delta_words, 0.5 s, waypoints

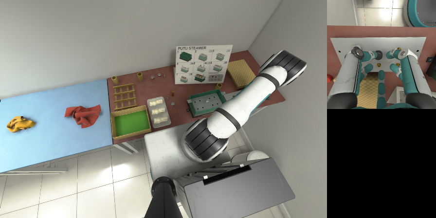R 651 857 522, 0 100 0, -78 0 62, 46, tips 0 -31 147, 29 -9 146, 18 25 146, -18 25 146, -30 -10 147. Base. Camera 937, 0 90 43, 100 0 0

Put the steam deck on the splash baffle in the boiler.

R right 7 down 10 away 1 tipaway 0 close 7t500505500i497500500m498498500r502497500l504501500 B500500500
